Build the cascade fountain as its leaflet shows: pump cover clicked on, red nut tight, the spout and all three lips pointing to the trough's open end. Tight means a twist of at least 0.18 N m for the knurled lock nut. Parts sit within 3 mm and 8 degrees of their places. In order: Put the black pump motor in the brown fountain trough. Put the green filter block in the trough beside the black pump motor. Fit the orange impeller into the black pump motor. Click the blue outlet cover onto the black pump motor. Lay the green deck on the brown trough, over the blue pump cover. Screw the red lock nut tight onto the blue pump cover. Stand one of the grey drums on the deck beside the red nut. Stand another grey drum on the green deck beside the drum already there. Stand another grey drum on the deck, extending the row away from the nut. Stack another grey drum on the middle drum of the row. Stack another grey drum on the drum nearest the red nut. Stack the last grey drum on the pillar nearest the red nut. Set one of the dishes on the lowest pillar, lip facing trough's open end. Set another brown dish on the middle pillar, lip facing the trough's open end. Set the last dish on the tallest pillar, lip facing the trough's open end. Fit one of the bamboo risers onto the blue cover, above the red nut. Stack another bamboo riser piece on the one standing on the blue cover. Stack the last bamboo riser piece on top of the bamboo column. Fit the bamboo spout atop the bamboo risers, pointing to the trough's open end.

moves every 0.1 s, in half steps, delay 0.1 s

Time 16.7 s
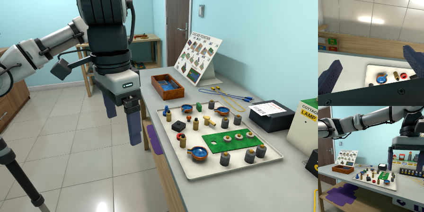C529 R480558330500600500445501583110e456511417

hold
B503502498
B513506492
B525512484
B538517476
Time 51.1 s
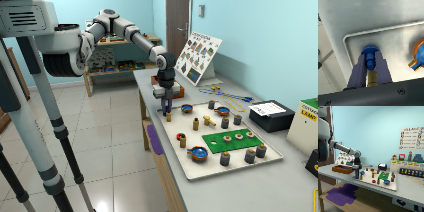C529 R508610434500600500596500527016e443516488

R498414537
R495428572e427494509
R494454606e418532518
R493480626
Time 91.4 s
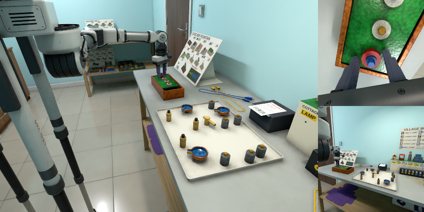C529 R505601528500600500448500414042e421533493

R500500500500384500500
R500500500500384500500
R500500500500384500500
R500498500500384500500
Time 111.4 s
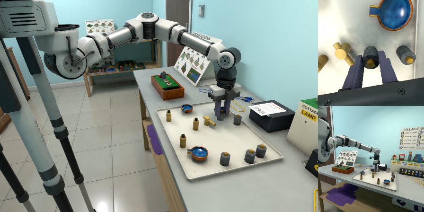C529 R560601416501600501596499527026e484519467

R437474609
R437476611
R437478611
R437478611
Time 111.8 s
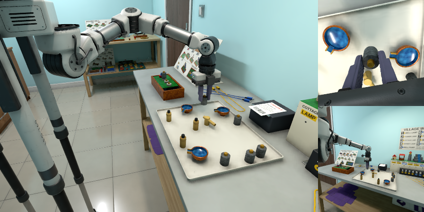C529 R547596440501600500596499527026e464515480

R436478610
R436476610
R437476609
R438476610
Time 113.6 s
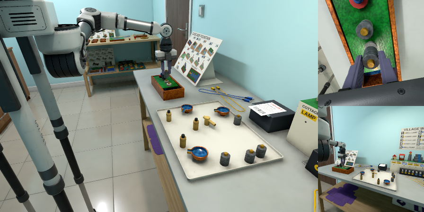C529 R511590505500600500596500527026e422515490

R500508500
R502512499
R501514497
R499512498
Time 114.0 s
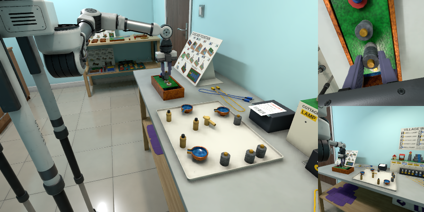C529 R511592505500600500596500527026e423516490

R498512501
R500512500
R500512500
R500512500
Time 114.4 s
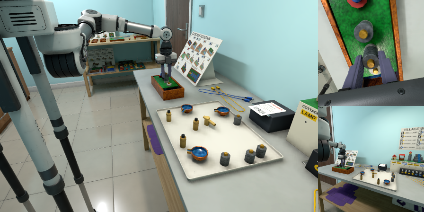C529 R511594505500600500596500527026e423517491

hold
hold
R500504500500500500510
R500504500500500500509
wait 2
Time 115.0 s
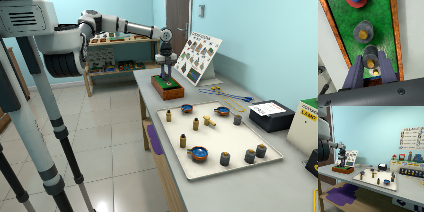C529 R511595505500600501596499527026e423517491

hold
hold
R500494500
R500464500
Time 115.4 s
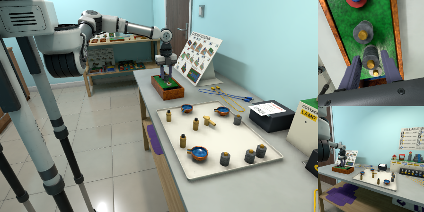C529 R511595505500600500596500527035e423517491

R502426499500500500504
R508398489
R519396475498504501500e508480494
R545436442498508501500e530502501
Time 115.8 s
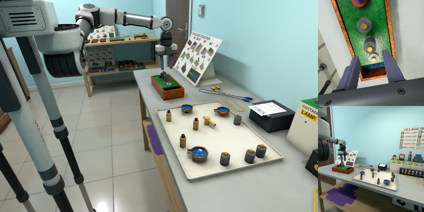C529 R513576502500600500596499526039e423510489

R567486414500514500500e556508501
R580516396500518500500
R581524393500522500500
R579528394500524500500
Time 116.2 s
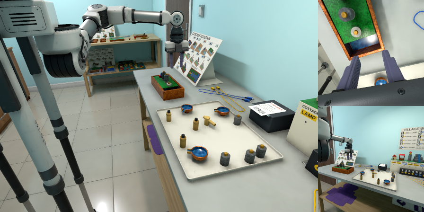C529 R526576485500600500599500516039e433512489

R579530397500526500500
R579530397500526500500
R579528397500526500500
R579528397499528498500
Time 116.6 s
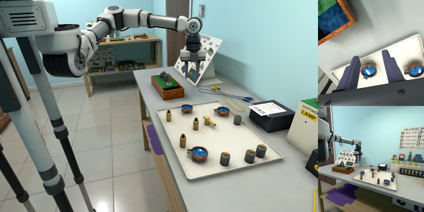C529 R542582462500600500600500497039e452514485

R579528397499528498500
R579528397500528500500
R580528396500526500500
R580528396499524498500
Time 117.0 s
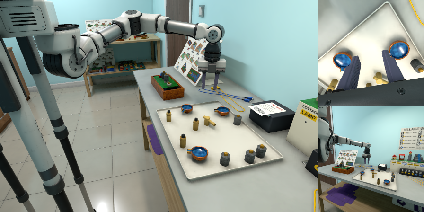C529 R561589437500600500597500475039e478520473

R579526397499522498500
R572528402502518499500
R564530413502516499500
R551530435499510498500
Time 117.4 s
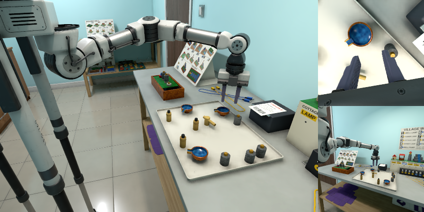C529 R576595416499600500592501461039e495526457

R535528458499506498500
R517518480
hold
hold
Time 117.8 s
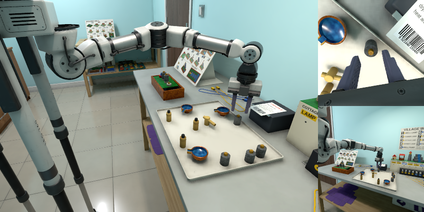C529 R580599410500600500591500459039e500529451

R500500500
R502502499
R500516500
R501530502
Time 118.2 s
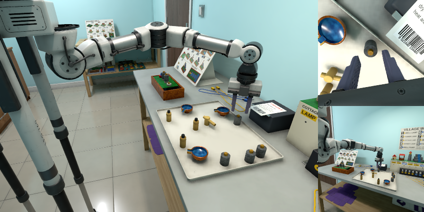C529 R580600410500600500591500459039e500530451

R501540502
R500540500
R500532500
R500522500
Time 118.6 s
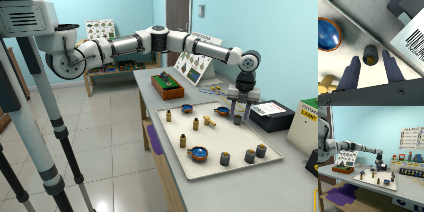C529 R580608410500600500591500459039e500534451

R500512500
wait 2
R500498500500500500475
hold
R500500500
hold
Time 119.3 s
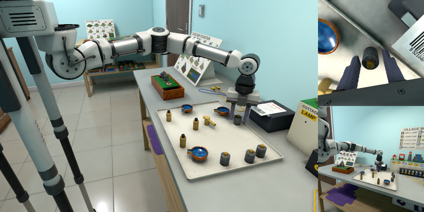C529 R580610410500600500591500459039e500534451

hold
hold
hold
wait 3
R498466501
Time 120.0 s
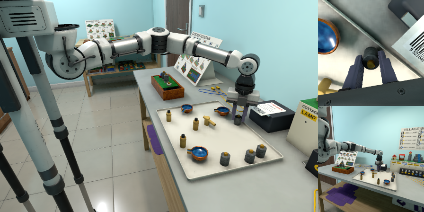C529 R580610410500600500591500459026e500534451

R493434508500498500500
R468430540500494500500
R440452574500490500500
R424470595500484500500e421474588
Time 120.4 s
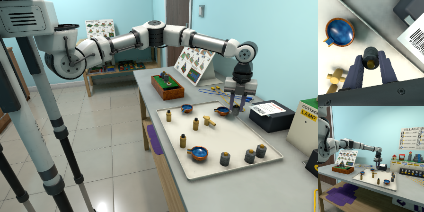C529 R576598416501600500592500461026e497528454

R417478599498478501500
R417482599499474503500
R417482599499472503500
R417482599501470502500
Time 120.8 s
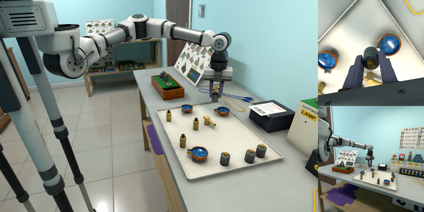C529 R558593439501600500598499479026e474521476

R418482600500470500500
R420482600500470500500
R419482598499470503500
R419482598499470503500
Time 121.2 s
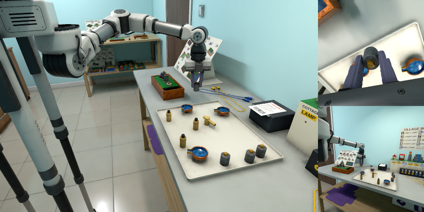C529 R543590458501600500600499499026e459518484

R419482598500470500500e402488523
R419482598500474500500e404492518
R421484597500478500500e412494512
R428494589501482502500
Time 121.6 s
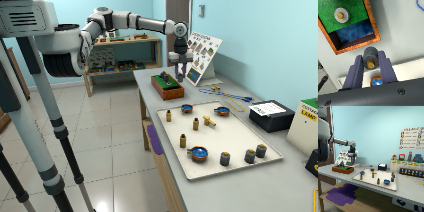C529 R524585482501600500598499521026e433515489

R439506575501486502500
R458522550
R477530527500498500500
R492522511
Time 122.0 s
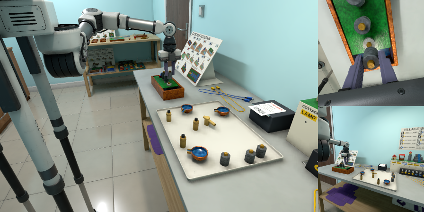C529 R514589493500600500596500527026e424516490

hold
R500500500
hold
R500500500
R500502500
R500504500
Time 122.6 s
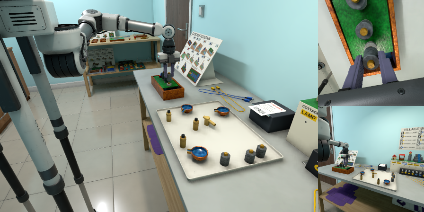C529 R514590494500600500596500527026e424517491

R500508500
R500512500
R500512500
R500512500
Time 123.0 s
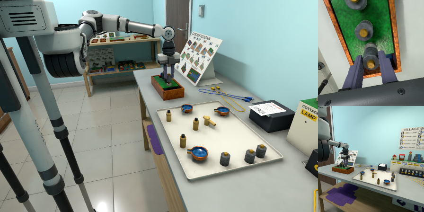C529 R514592494500600500596500527026e424517491

R500512500
R500514500
R500514500
R500512500
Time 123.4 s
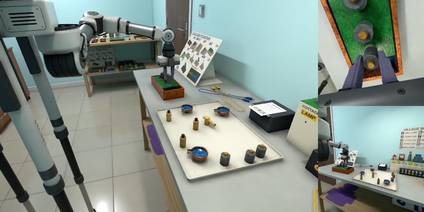C529 R514595494500600500596500527026e424519491

hold
hold
R500500500
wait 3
R500500500500500500510
R500500500500500500509
hold
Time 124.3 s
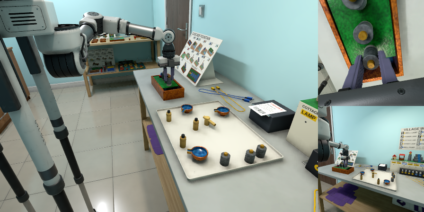C529 R514595494500600500596500527026e424519491

hold
hold
hold
R500488500
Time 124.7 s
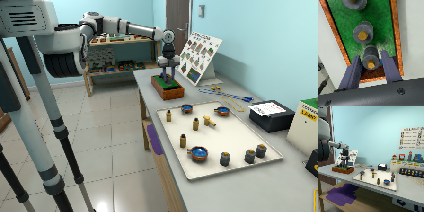C529 R514595494500600500596500527035e424519491

R500458500
R504428489500500500504
R508408467500502500500
R517414438500504500500
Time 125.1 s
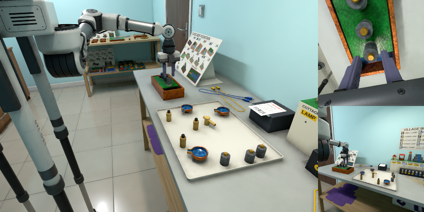C529 R515585492501600500596499527035e424512489

R527446409498506501500e526496498
R532482388498508501500e540518505
R535508380500508500500
R534518379500508500500
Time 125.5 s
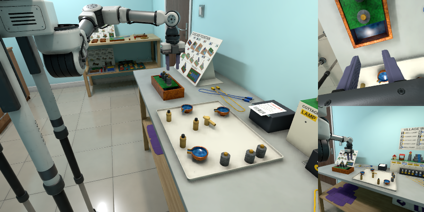C529 R520575472500600500598500522039e432511489

R534520379500508500500
R535522380498510501500
R535524380498510501500
R535524380500510500500
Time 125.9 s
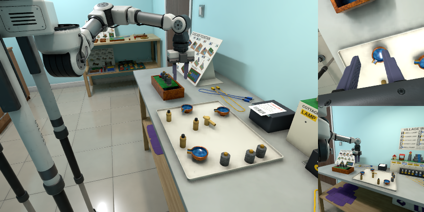C529 R527580446500600500599500516039e448511485

R534522379500510500500e591508471
R534520379500512500500e592512466
R535522380499512498500
R535522380499510498500
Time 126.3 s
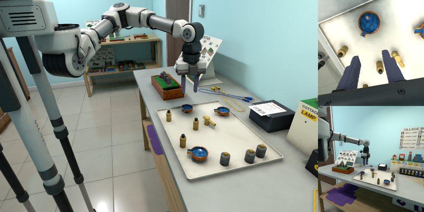C529 R533584420500600501600500508039e467512477

R535522380500510500500
R535522380500510500500
R535522380499508498500
R533522381499508498500
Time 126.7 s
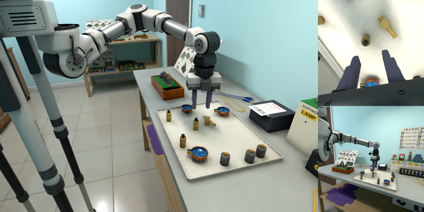C529 R539589398500600501600500501039e483514467

R532522379500508500500
R534524383500508500500
R531524391499506498500
R527524409499504498500
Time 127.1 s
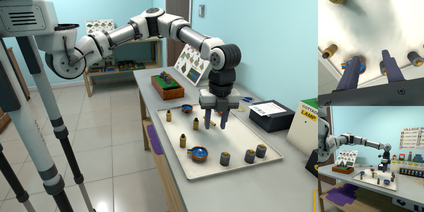C529 R546594372500600501600500496039e499518448

R520526432499504498500
R513522458
R506512481
hold
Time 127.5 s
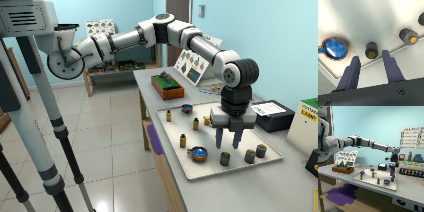C529 R550599356500600501600500493039e507522434

R500500500
hold
R500506500
R498520501
R498534501
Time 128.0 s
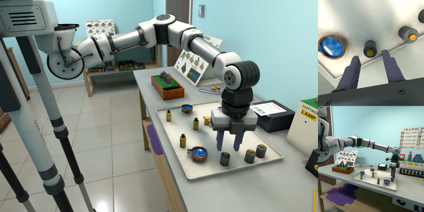C529 R550600356501600500600499493039e507523434

R498540501
R500536500
R500528500
R500518500
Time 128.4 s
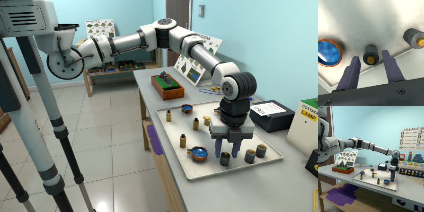C529 R550608356500600500600500493039e508527434

R500508500
R500502500
R500500500500500500475
hold
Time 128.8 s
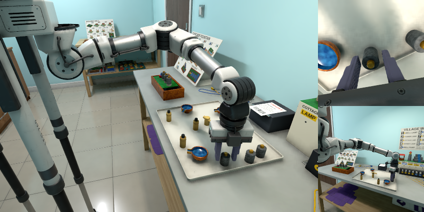C529 R550610356501600500600499493039e508527434

hold
hold
hold
hold
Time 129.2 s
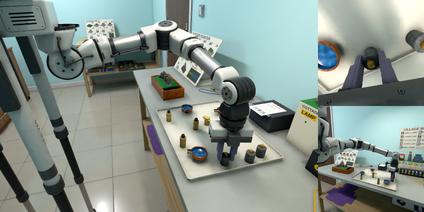C529 R550610356501600500600499493026e508527434

R496468511
R492438529
R483432564498498501500
R472446596499496503500
